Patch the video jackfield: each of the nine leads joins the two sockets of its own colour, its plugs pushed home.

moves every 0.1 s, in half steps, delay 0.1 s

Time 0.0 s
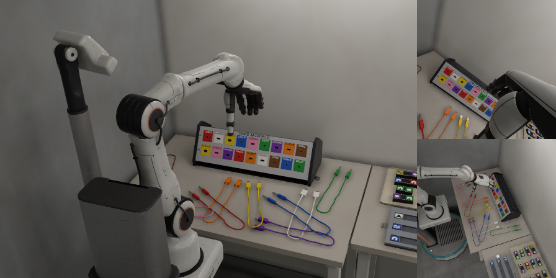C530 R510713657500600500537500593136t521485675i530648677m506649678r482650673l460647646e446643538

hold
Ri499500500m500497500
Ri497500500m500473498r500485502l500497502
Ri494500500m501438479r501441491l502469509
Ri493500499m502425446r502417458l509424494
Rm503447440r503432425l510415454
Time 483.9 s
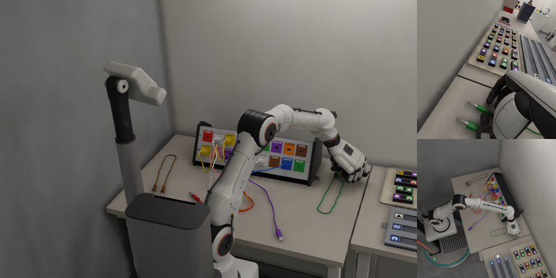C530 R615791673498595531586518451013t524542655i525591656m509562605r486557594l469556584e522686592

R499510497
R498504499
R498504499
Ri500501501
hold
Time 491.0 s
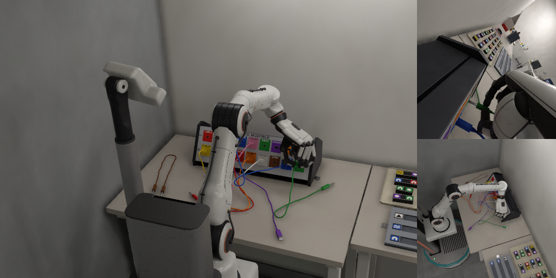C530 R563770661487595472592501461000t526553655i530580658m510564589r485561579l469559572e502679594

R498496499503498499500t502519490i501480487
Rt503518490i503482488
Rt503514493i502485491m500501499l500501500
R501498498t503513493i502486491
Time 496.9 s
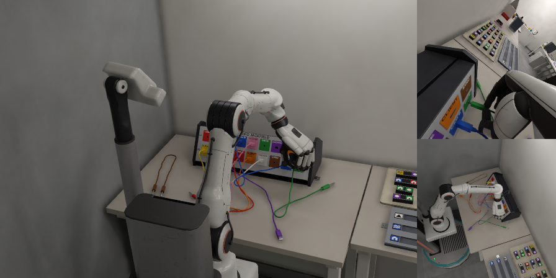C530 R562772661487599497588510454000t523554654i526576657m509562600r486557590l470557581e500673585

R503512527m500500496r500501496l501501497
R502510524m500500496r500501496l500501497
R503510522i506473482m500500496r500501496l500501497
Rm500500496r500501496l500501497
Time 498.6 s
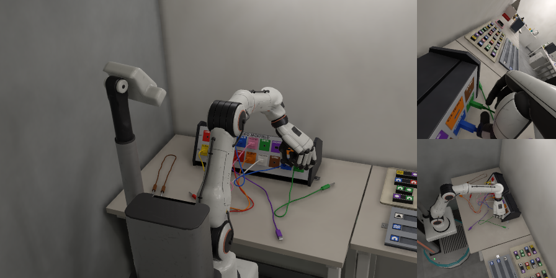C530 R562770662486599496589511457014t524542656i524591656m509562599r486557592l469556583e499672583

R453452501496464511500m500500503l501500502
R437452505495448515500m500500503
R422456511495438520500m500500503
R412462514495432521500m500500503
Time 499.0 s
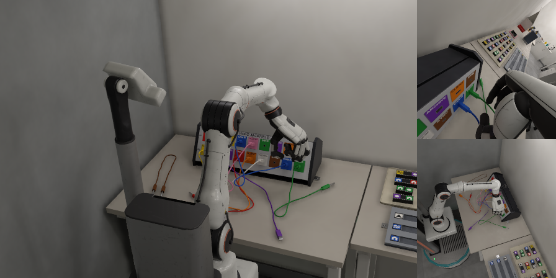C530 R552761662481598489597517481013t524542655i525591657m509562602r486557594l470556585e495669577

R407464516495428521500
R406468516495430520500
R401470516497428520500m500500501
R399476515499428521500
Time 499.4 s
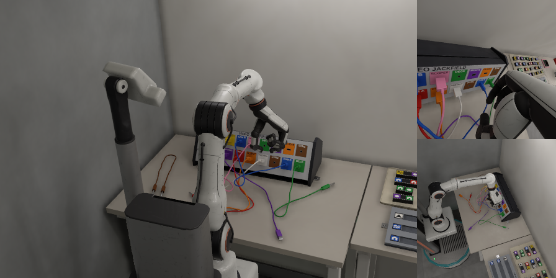C530 R532753665477593472590531531013t524542655i525591657m509562605r486557594l470556585e490666570

R397480515499428521500
R395484514499430521500
R394488513501430522500
R395492514501430522500
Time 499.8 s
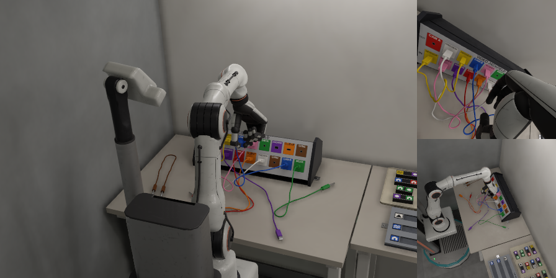C530 R510748667485590459555543572012t524543655i525591657m509561605r486557594l470556585e486665566

R394498513501430522500
R392506513501430522500
R390510512502430524500
R390516512502430524500
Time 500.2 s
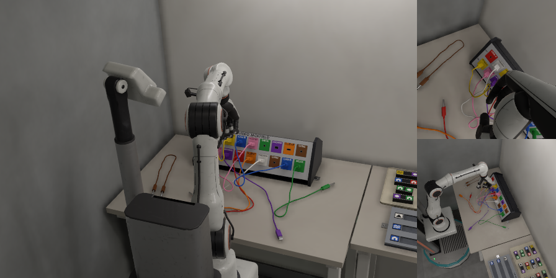C530 R487748670497588453503547588012t524543655i525591657m509561605r486557594l470556585e484665568

R392524511502430524500
R390534512502430524500
R392540511502432524500
R395550510502432524500
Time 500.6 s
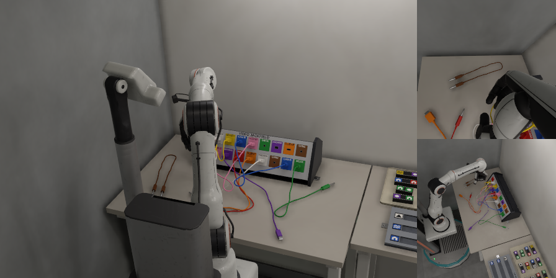C530 R460754673511589456444542571012t524543655i525591657m509561605r486557594l470556585e480669580

R397562508504432525500
R402574508504434525500
R407578505505436523500
R422576504503446520500
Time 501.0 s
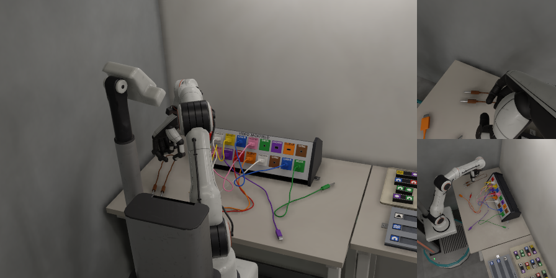C530 R438768676517592466410529532012t524543655i525591657m509561605r486557594l470556585e474677594

R435570503502456518500
R458552500502470513500
R477532500504482508500
R490514499502492505500
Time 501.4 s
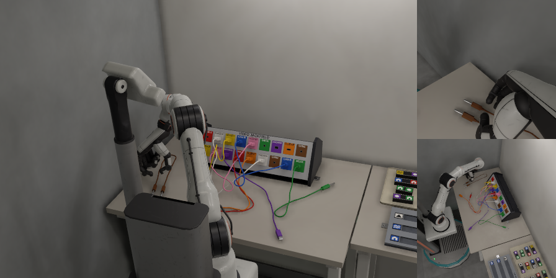C530 R426781677518594472402520505012t524543655i525591657m509561605r486557594l470556585e470684602

hold
hold
hold
hold
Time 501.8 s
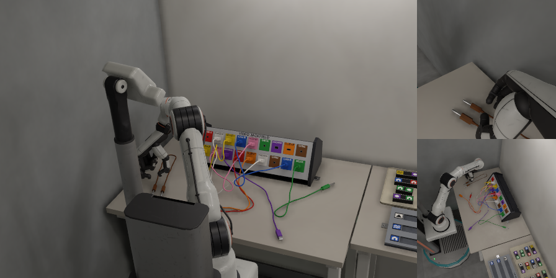C530 R425783677517595474402518501012t524543655i525591657m509561605r486557594l470556585e469685603

hold
R500510487502508507500
R498522476502514511500
R499536474501512509500
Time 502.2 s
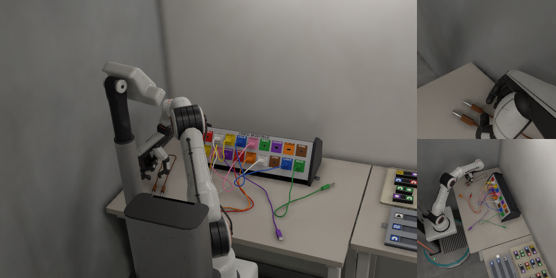C530 R425785676513596474401514505012t524543655i525591657m509561605r486557594l470556585e470684602

R498544482502508507500
R501536492
R501518496
R501508496
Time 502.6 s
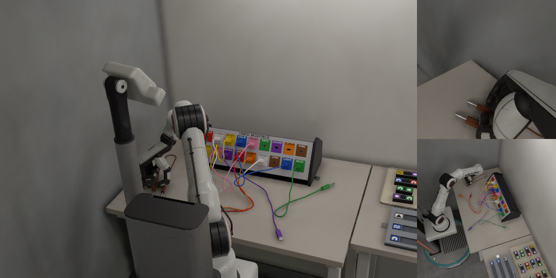C530 R424792673508596474401511510012t524543654i525591657m509561605r486557594l470556585e471682601

hold
hold
Rt500504500i500496501
hold
Rt500504500i500496501
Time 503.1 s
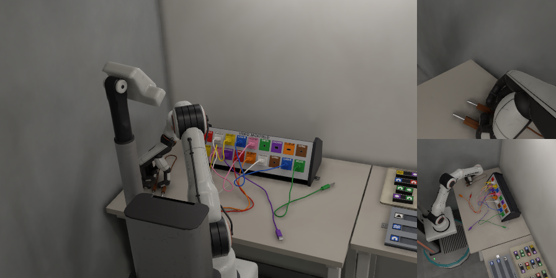C530 R424793673507596474401510510009t524545655i525589656m509561605r486557594l470556585e471682601

Rt500503500i501495500
hold
Rt500503500i500495500
Rt500503500i500496501
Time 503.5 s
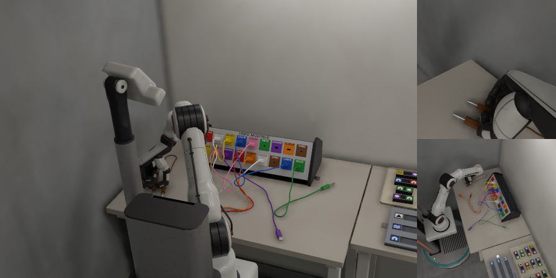C530 R424793673507596474401510510003t524548655i526583656m509561605r486557594l470556585e471682601

Rt500503500i500496501
Rt500500499i500499500
Rt500503498i500498498m500500498r500500498l500500498
Rm500500496r500500496l500500496
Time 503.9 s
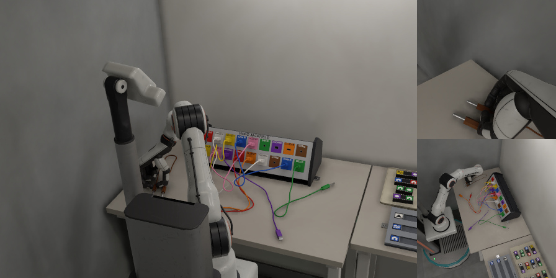C530 R424793673507596474401510510000t524549655i526581657m509561605r486557594l470556585e471682601

Rt501504499i501496499m500500496r500500496
Rm500500496r500501496l501501497
hold
hold
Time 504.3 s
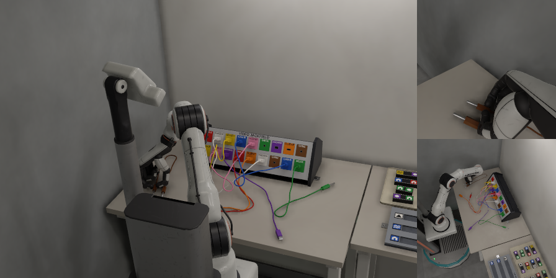C530 R424793673507596474401510510000t525550655i526580656m509562601r486557589l470556581e471682601

R501496498t500504498
R501488498m500500501r500500501
R503470499l500499501
R508450503502502501500t500504499i500496498
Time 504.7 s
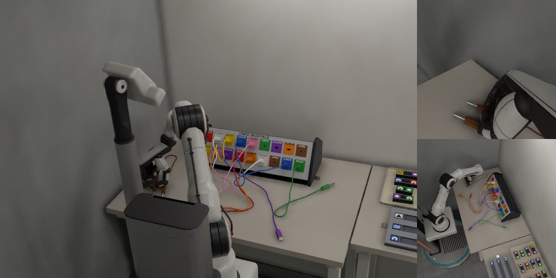C530 R424791673507596474401510510000t525551654i526580656m509562600r486558589l470557580e471682600

R514426507504506499500
R521406514507512498500t501505499i501495498m500500498r500500498l500501499
R529394519511516498500t501506498i501494497l500501498
R537390521514520496500i501493497m500501498r500501498
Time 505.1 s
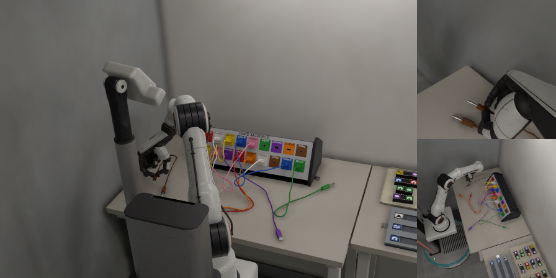C530 R427777675507597477402510515000t525552655i526580657m509562600r486558589l470556580e473677594

R548388519512528496500t500507497
R555394513510534495500t501508497i502492496l501500499
R562396505508542494500i502491495
R568400499508546494500t501509496
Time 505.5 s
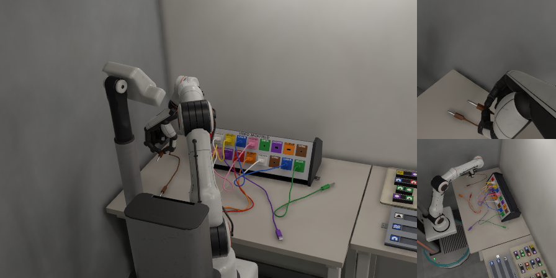C530 R436754680505599485408510537000t525552655i526579657m509562598r486559587l469557579e478670581

R571408491508550496500i502490495
R572420483508554496500t501510495i502489494
R570436470508560494500t501511495
R570452457508564494500
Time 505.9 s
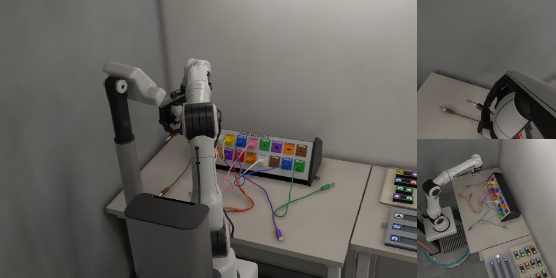C530 R454732679502599490433509574000t525552655i527579657m509562598r486559587l470557578e482663558

R567468447508564496500t501512494i502488493m500500499r500500499
R567478441508566496500
R566484438506566496500t501513494i502487492l500500499
R563486442506566496500
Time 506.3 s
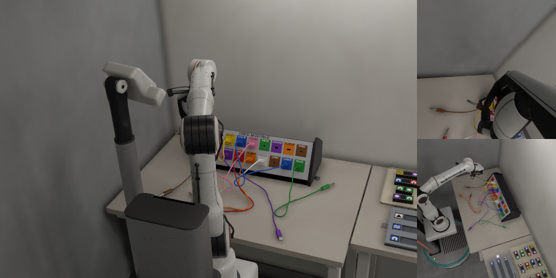C530 R466726669499600495471505596000t525552655i527579657m509562597r486559586l470557578e482662539

R563490446505564493500t501514494i501486492m500500499r500500499
R567496447505564493500t502514493i502485491
R572508453502566494500
R579518456498570495500t502516492i503484490m500500499r499501499l501501499
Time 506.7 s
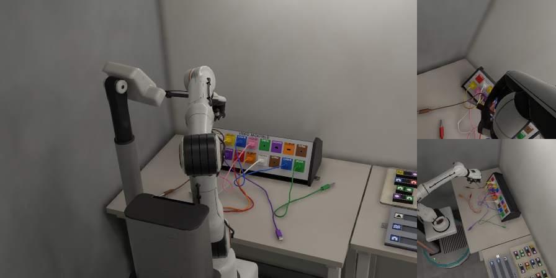C530 R483724656498600501527499596000t525552655i528579657m509562596r486558585l469557577e483666518

R583530461494572494500
R586536467494572494500t501517491i499483489m500500499r500501499
R587540469494572494500
R588542472492574493500t503518491i499482489m500500499r500500499l500500499
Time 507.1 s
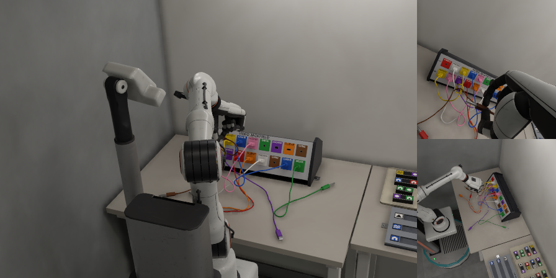C530 R499729649499600500568501573000t525552655i531578657m509562595r486559585l470558576e483666518

R582542484487572493500
R578544500485570495500t504519490m500500499r499500498
R567548519483562494500
R557552531480556495500t504521489i504480487m500501499r500501499l501500499
